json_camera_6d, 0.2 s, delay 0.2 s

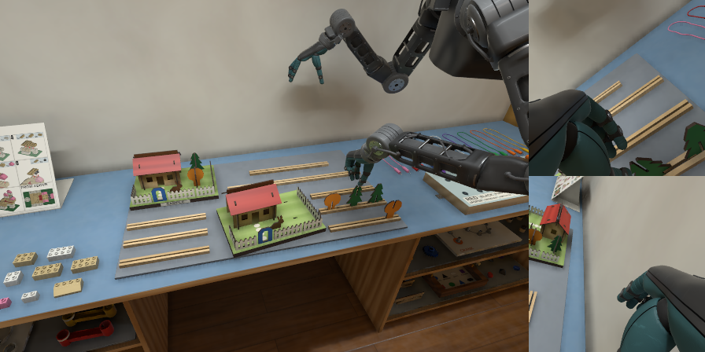R 159 -366 1149, 0 82 57, -96 -15 22, 96, tips 15 -12 123, 21 106 124, 4 106 125, -13 107 122. L 304 11 984, -1 83 56, 23 55 -81, 20, tips 15 -29 124, 24 -64 125, 6 -64 125, -10 -40 67. Base. Camera 705, 0 -82 -57
{"right": {"position": [0.159, -0.366, 1.149], "rotation": [-0.262, 0.545, -0.796, -0.965, -0.149, 0.216], "gripper": 0.096, "thumb": [0.015, -0.012, 0.123], "index": [0.021, 0.106, 0.124], "middle": [0.004, 0.106, 0.125], "ring": [-0.013, 0.107, 0.122]}, "left": {"position": [0.304, 0.011, 0.984], "rotation": [0.973, -0.123, 0.196, 0.231, 0.546, -0.805], "gripper": 0.020, "thumb": [0.015, -0.029, 0.124], "index": [0.024, -0.064, 0.125], "middle": [0.006, -0.064, 0.125], "ring": [-0.010, -0.040, 0.067]}, "base": [0.000, 0.000, 0.000]}

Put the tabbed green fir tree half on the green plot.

{"right": {"position": [0.159, -0.366, 1.149], "rotation": [-0.262, 0.545, -0.796, -0.965, -0.150, 0.215], "gripper": 0.096, "thumb": [0.015, -0.012, 0.123], "index": [0.021, 0.106, 0.124], "middle": [0.004, 0.106, 0.125], "ring": [-0.013, 0.107, 0.122]}, "left": {"position": [0.311, 0.048, 1.016], "rotation": [0.973, -0.123, 0.195, 0.230, 0.545, -0.806], "gripper": 0.020, "thumb": [0.015, -0.029, 0.124], "index": [0.023, -0.065, 0.125], "middle": [0.006, -0.063, 0.125], "ring": [-0.010, -0.040, 0.066]}, "base": [0.000, 0.000, 0.000]}
